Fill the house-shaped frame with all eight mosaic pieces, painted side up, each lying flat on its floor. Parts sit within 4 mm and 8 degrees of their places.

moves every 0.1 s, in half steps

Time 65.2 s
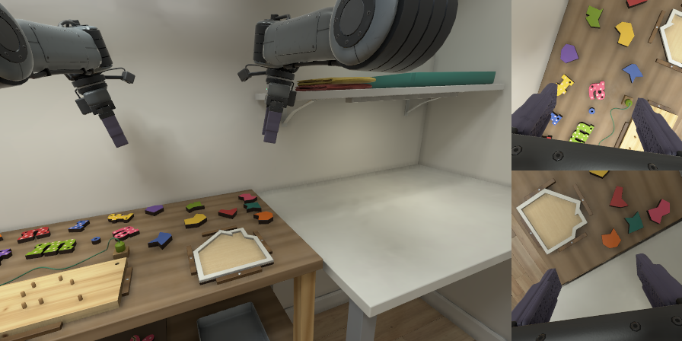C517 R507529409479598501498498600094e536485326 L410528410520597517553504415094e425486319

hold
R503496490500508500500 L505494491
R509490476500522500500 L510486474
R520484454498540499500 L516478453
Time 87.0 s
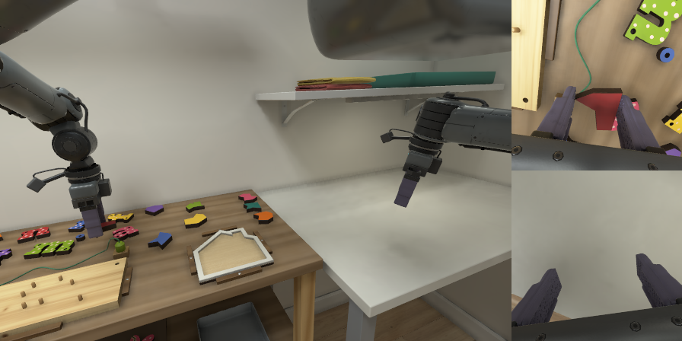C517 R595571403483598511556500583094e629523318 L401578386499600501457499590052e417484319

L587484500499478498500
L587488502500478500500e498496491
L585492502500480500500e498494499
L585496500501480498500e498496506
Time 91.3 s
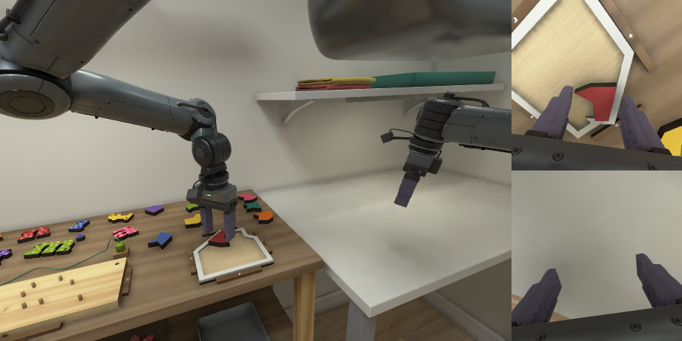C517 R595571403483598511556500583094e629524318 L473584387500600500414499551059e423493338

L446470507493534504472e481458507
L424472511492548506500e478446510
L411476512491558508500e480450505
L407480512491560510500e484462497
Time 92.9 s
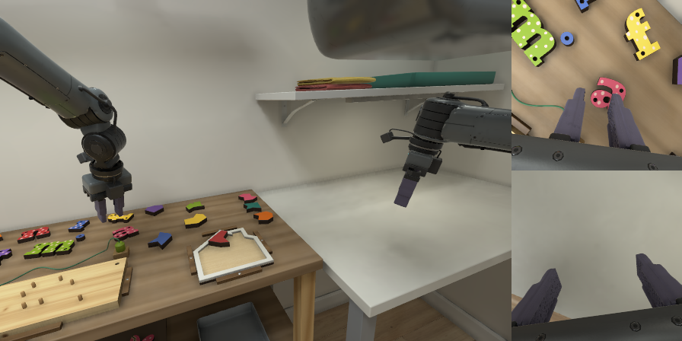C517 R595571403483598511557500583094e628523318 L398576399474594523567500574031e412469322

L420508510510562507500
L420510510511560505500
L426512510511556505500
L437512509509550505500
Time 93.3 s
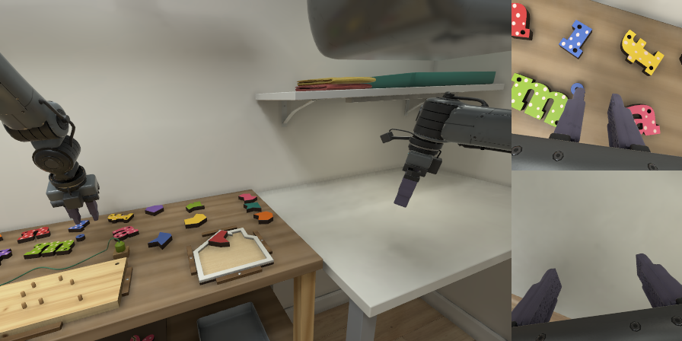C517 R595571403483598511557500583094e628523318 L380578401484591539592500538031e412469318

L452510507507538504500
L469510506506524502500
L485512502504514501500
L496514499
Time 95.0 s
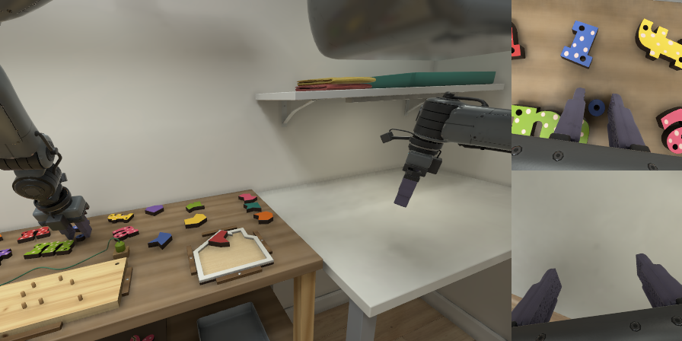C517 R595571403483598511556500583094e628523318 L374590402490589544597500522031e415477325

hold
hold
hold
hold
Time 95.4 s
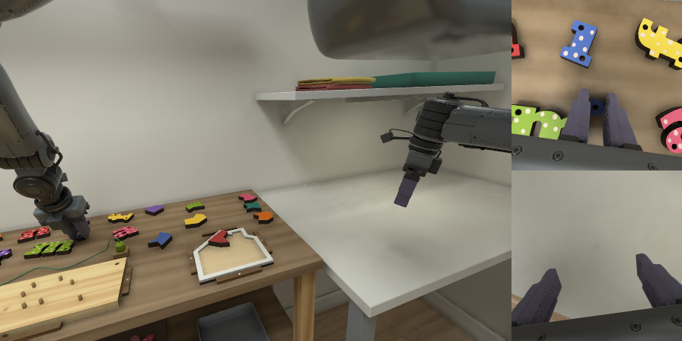C517 R595571403483598511557500583094e628523318 L374590402490589544597500522020e415477325

hold
L500498500
L500486500
L502476499
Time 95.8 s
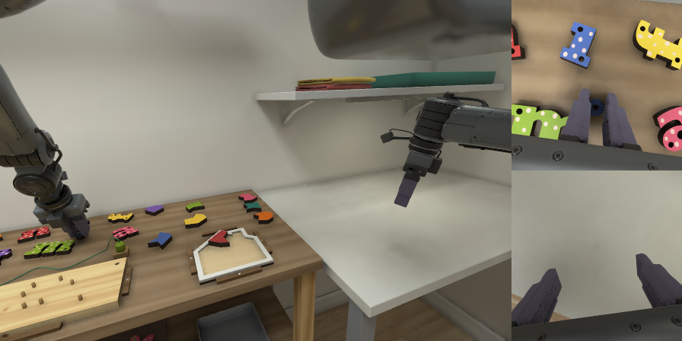C517 R595571403483598511556500583094e628523318 L374588402490589544597500522020e414476325

L523476494
L548486487
L558498481
L555508483
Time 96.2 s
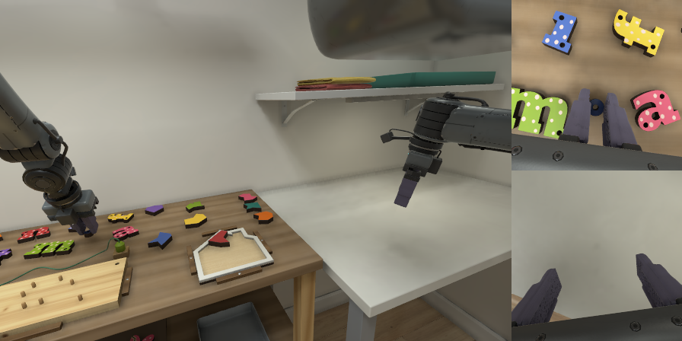C517 R595572403483598511557500583094e628523318 L384586399490589544597500522020e413472318

L538516490
L518522497
L507520498
L502512501
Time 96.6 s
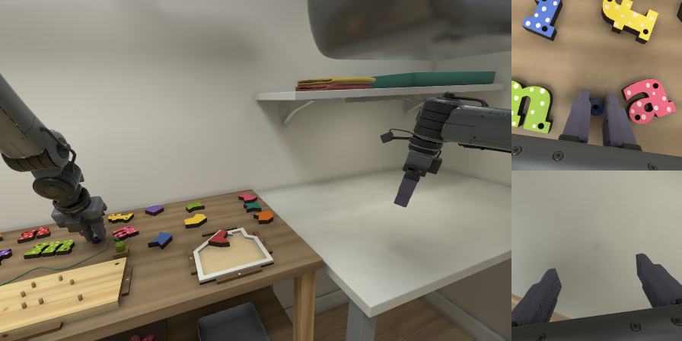C517 R595571403483598511557500583094e628523318 L388590398490589544597500522020e413473317

hold
hold
L498500499500500500510
L498500499500500500508
hold
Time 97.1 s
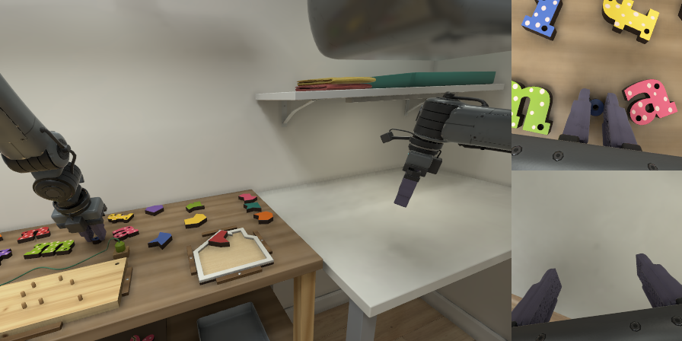C517 R595571403483598511556500583094e628523318 L388590398490589544597500522020e414474317

L500500500
hold
hold
L500498500
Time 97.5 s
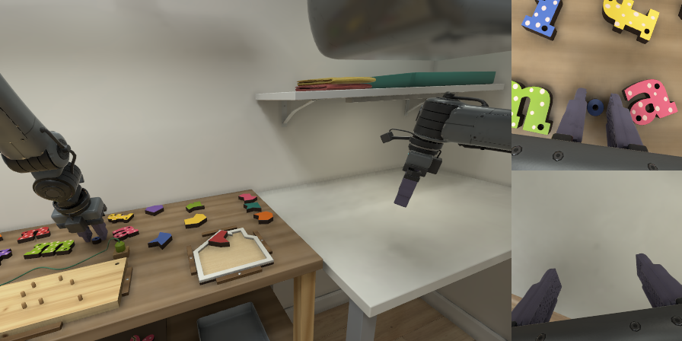C517 R595571403483598511557500583094e628523318 L388590398490589544597500522028e414474317

L500484500
L501468502500498500539
L506460516502492501500
L515458534500482500500e496482505
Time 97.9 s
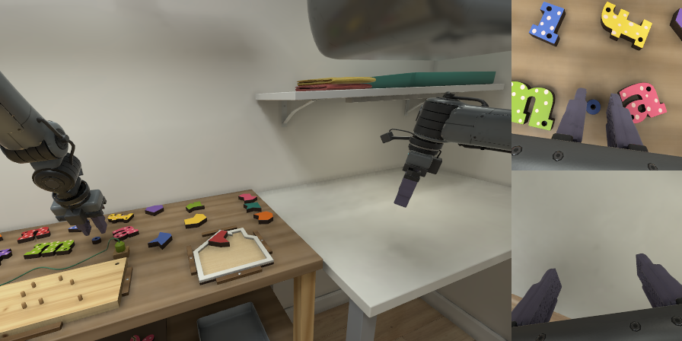C517 R595572403483598511556500583094e628523318 L389584399488589544597500525028e413471315

L526460553500472500500e497492524
L532464568502464501500e500502537
L536476571500460500500
L535482573500460500500
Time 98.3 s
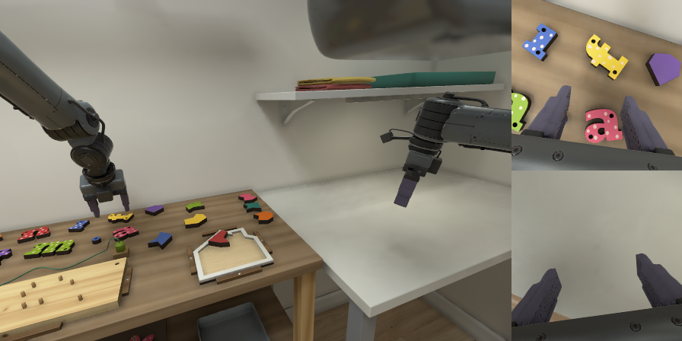C517 R595572403483598511556500583094e628523318 L395577412477589540587500549067e413471323

L535490573502460501500
L534498570500458500500
L534504570500458500500
L536508571499460502500
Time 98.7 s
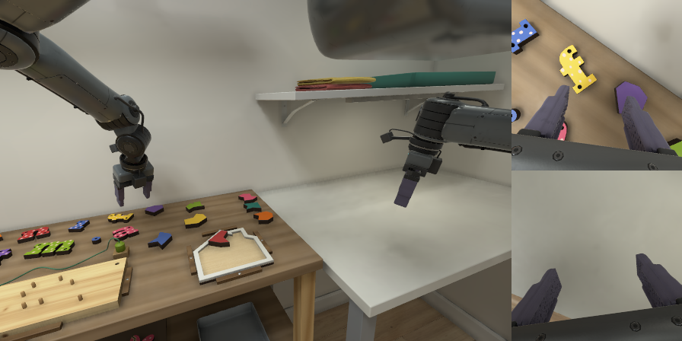C517 R595572403483598511556500583094e629523318 L403576428466589531567500574067e417477341

L532512561499466502500
L527514550500472500500
L518514532500478500500
L509514519499486502500
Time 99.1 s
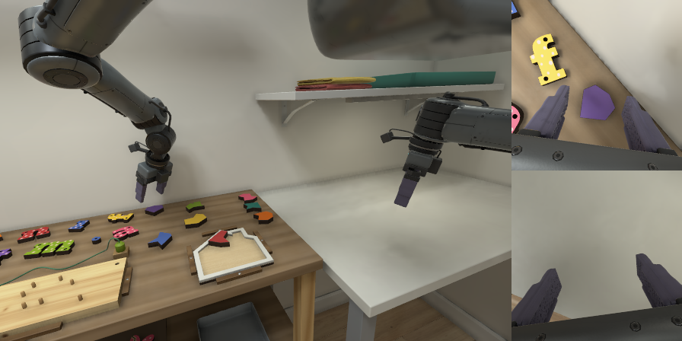C517 R595571403483598511556500583094e629523318 L409579440460589523549500587067e426483357

L504514509
L501514502
hold
L500502500
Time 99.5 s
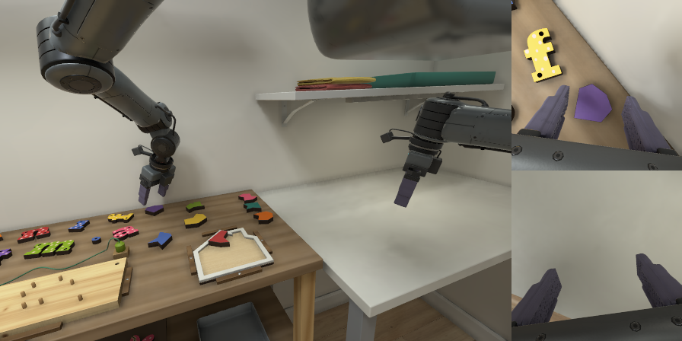C517 R595572403483598511556500583094e628523318 L410581441458588521547501588067e428485359

hold
hold
L500516500502500499500
L502532501
L502536501
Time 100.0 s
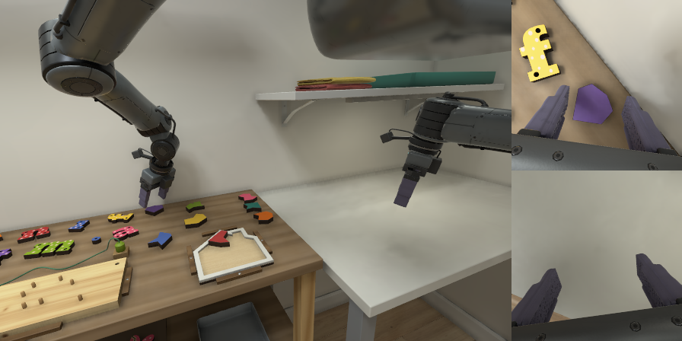C517 R595572403483598511557500582094e628523318 L410585441459588522547500588067e429486360

L502530501
L500518500
L500510500
L500506500
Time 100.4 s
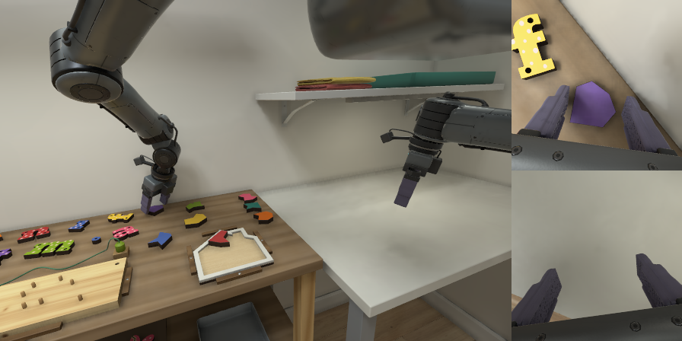C517 R595571403483598511556500583094e628523318 L410589441459588522547499588067e431488361

hold
L500500500
L500500500500500500460
L500500500500500500460
L500500500500500500460
hold
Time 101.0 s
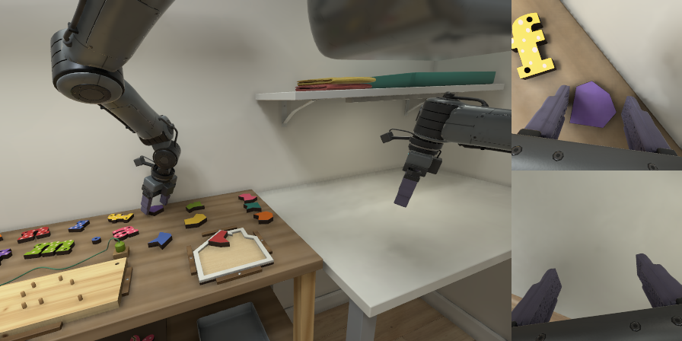C517 R595571403483598511557500583094e628523318 L410590441459588522547499588060e431489361

L500500500500500500460
L500500500500500500490
L500498500500500500490
L500484500500500500490
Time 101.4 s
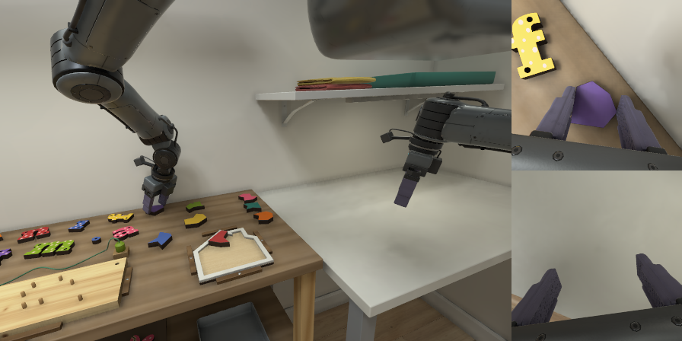C517 R595571403483598511557500583094e628523318 L410589441459588522547499588053e431489361

L502472499
L514472487500496500500
L531478474500490500500
L550482458500484500500e489496486
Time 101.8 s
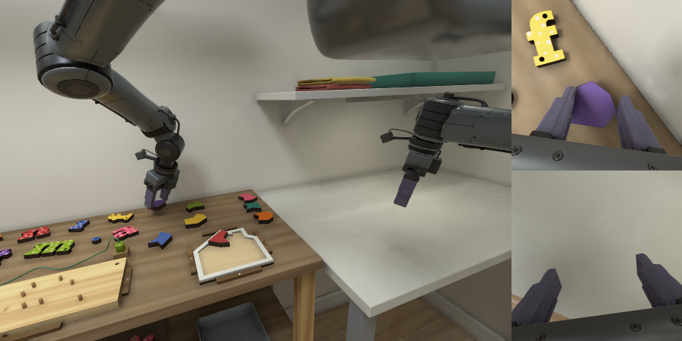C517 R595572403483598511557500582094e628523318 L415583437458588521542499591053e428487358

L563484448500480500500
L570486445498480499500
L571488442498478499500
L571490442500478500500
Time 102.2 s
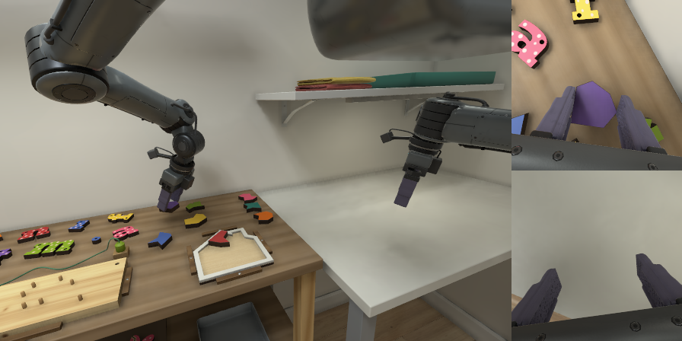C517 R595571403483598511556500583094e629524318 L430580424455588514528499596053e427488355

L571494442498478499500e515514513
L570496445498480499500e516494532
L569496449498480499500e515464556
L570496447498480499500e519440576
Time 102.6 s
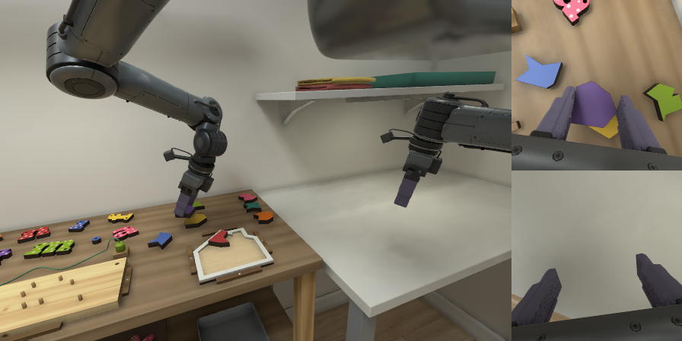C517 R595572403483598511557500582094e628523318 L446579412454589507513499599053e430486361

L569498443498478501500e528438581
L568500439498478501500e542446579
L570500439498478499500e548460570
L569500441498476499500e554472564
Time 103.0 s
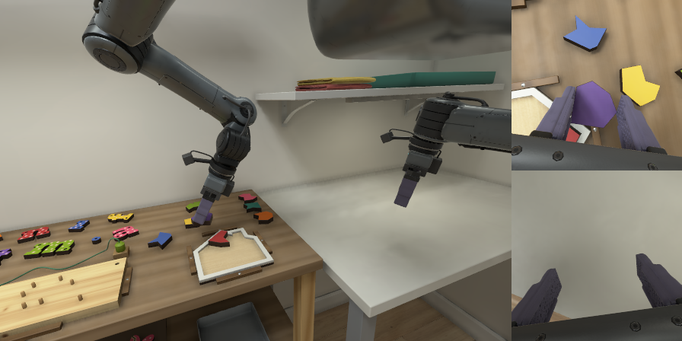C517 R595572403483598511557500582094e628523318 L461579399453589500497499600053e438475377

L571500442498478499500e563478562
L573502442498478499500e568480559
L573504442498478499500e575480557
L573504442498478499500e580482553
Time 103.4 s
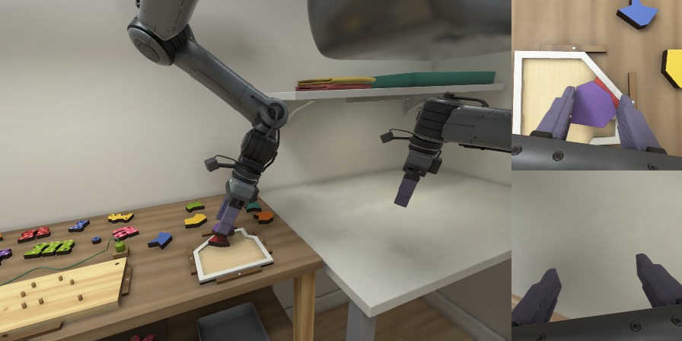C517 R595571403483598511556500583094e629523318 L477579386454589491480499598053e453470390

L571504442500478500500e584484547
L563506448500480500500e577490537
L554506457498484499500e556506521
L539506468498488499500e531512509
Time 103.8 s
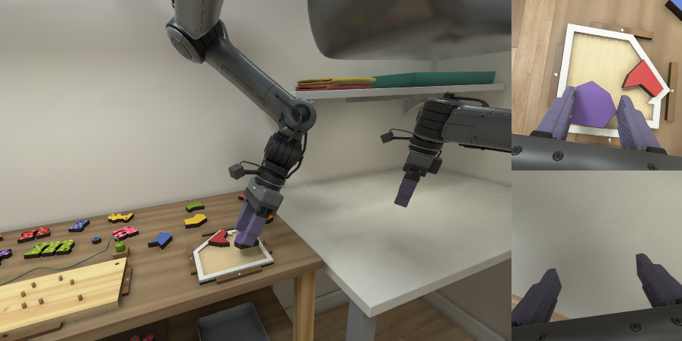C517 R595572403483598511557500583094e629523318 L490581375456588485467500594053e469469398

L525506480500492500500e523506507
L513508491e521502506
L505514497e517500505
L500510500e508500502
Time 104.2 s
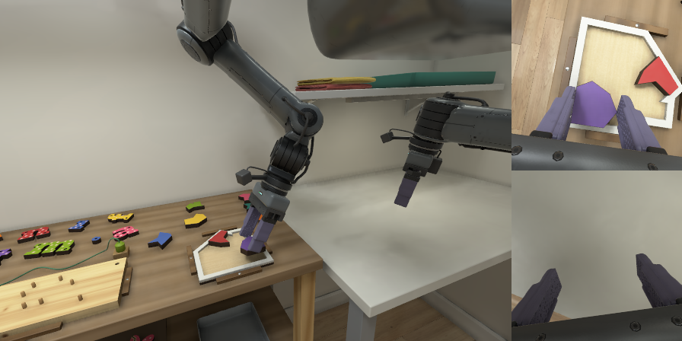C517 R595571403483598511557500583094e628523318 L493583373456588484465499594053e474470399

Le502500501
hold
hold
L500504500
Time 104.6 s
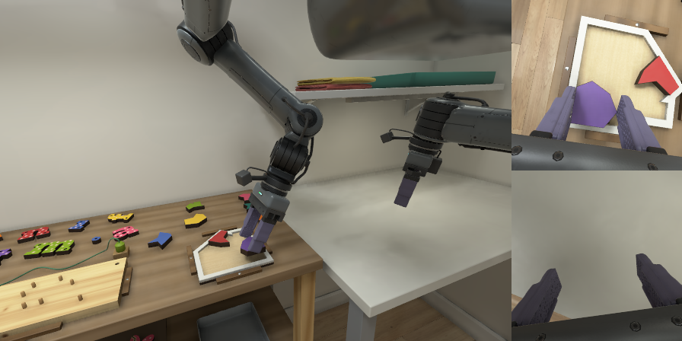C517 R595571403483598511556500583094e629523318 L493583373456588484465499594053e474470399

L498508499498500499500
L498512499
L500512500
L500514500
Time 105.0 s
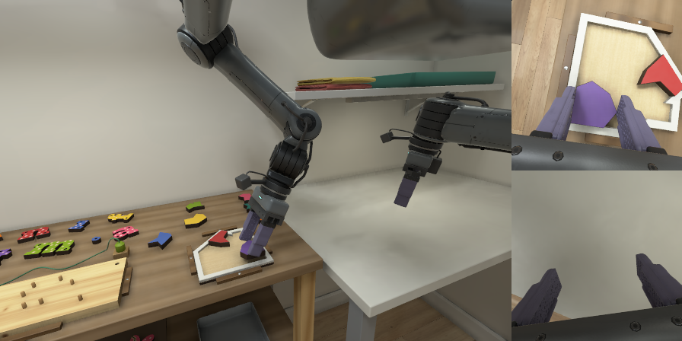C517 R595571403483598511556500583094e629523318 L493586373456588483465500594053e474472399

L500516500
L502512499
L507506498
L504504499
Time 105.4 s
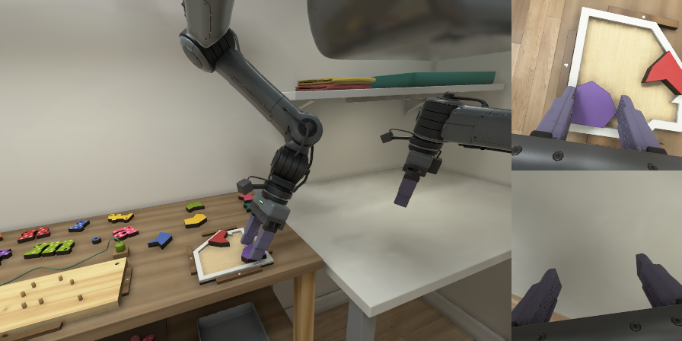C517 R595571403483598511557500583094e629523318 L493588373456588483465500594053e475474398

hold
L500502500
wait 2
L500500500500500500510
L500500500500500500506
